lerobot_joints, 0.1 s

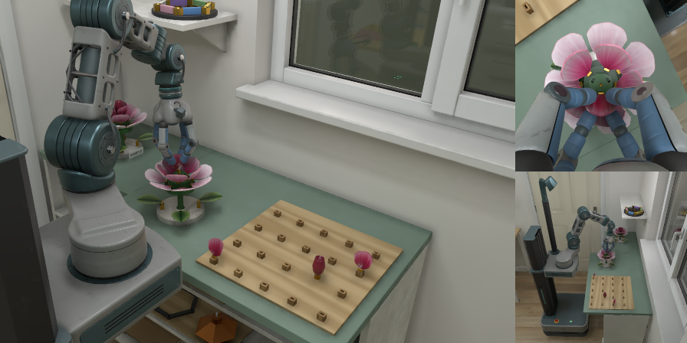R joints -64 44 18 110 15 60 -95, 453 210 165, -10 -17 -98, -24 96 -14, 25, tips 0 -22 158, 22 0 158, 0 23 157, -23 0 158. Torso joints 578. Base. Camera -416 -664 771, 73 51 -47, 59 -81 4
{"j1.pos": -63.7, "j2.pos": 43.7, "j3.pos": 17.8, "j4.pos": 110.4, "j5.pos": 14.5, "j6.pos": 59.5, "j7.pos": -95.5, "grip.pos": 16, "thumb_x.pos": 0.0, "thumb_y.pos": -21.6, "thumb_z.pos": 157.6, "index_x.pos": 21.8, "index_y.pos": 0.0, "index_z.pos": 157.9, "middle_x.pos": 0.0, "middle_y.pos": 22.7, "middle_z.pos": 157.3, "ring_x.pos": -22.5, "ring_y.pos": 0.0, "ring_z.pos": 157.6, "t1.pos": 578.4, "forward.pos": 0.0, "left.pos": 0.0, "turn_left.pos": 0.0}

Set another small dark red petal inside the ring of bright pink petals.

{"j1.pos": -63.4, "j2.pos": 43.0, "j3.pos": 17.1, "j4.pos": 109.4, "j5.pos": 15.2, "j6.pos": 61.2, "j7.pos": -95.9, "grip.pos": 15, "thumb_x.pos": 0.0, "thumb_y.pos": -21.4, "thumb_z.pos": 157.6, "index_x.pos": 21.5, "index_y.pos": 0.0, "index_z.pos": 157.9, "middle_x.pos": 0.0, "middle_y.pos": 21.8, "middle_z.pos": 157.3, "ring_x.pos": -21.8, "ring_y.pos": 0.0, "ring_z.pos": 157.6, "t1.pos": 578.4, "forward.pos": 0.2, "left.pos": 0.0, "turn_left.pos": 0.0}
